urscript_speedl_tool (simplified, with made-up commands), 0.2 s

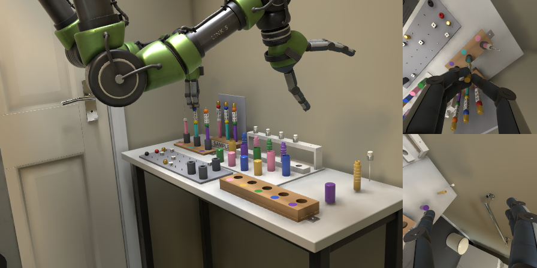R 267 116 927, 78 58 26, 61 -79 -5, 126, tips 0 -75 146, 12 74 147, -12 74 147. L -42 249 1497, 0 100 0, 23 0 97, 0, tips 0 9 144, 12 -8 146, -12 -3 144. Base. Camera 416, -2 24 97, 100 7 0

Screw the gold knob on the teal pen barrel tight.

right: speedl(in_tool([0.000, 0.000, 0.000, 0.00, 0.00, 0.00]), a=5)
right: rq_move(0)
right: set_thumb([0.000, 0.000, 0.000])
right: set_index([0.000, 0.000, 0.000])
right: set_middle([0.000, 0.000, 0.000])
left: speedl(in_tool([0.000, -0.002, 0.000, 0.01, 0.02, 0.46]), a=5)
left: rq_move(255)
left: set_thumb([0.000, 0.027, 0.010])
left: set_index([0.000, -0.023, 0.010])
left: set_middle([0.000, -0.028, 0.013])
set_base([0.000, 0.000, 0.00])
